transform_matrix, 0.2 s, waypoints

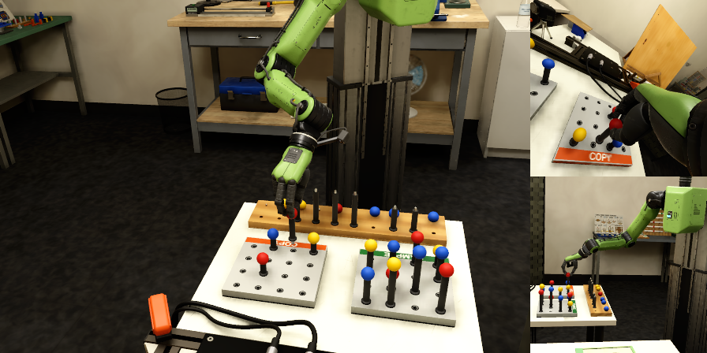R 458 -475 134, 10 -12 -99, 65 -74 15, 17, tips 15 31 124, 24 64 125, 6 63 125, -10 43 55. Camera 1395 -788 742, -85 23 -47, 28 96 -5
matrix: 0.751 0.652 0.101 0.458 0.660 -0.742 -0.117 -0.475 -0.001 0.155 -0.988 0.134; gripper: 0.017; thumb: 0.015 0.031 0.124; index: 0.024 0.064 0.125; middle: 0.006 0.063 0.125; ring: -0.010 0.043 0.055

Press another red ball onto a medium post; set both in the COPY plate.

matrix: 0.722 0.684 0.107 0.459 0.692 -0.713 -0.112 -0.475 0.000 0.154 -0.988 0.108; gripper: 0.002; thumb: 0.017 0.053 0.116; index: 0.023 0.053 0.122; middle: 0.006 0.053 0.121
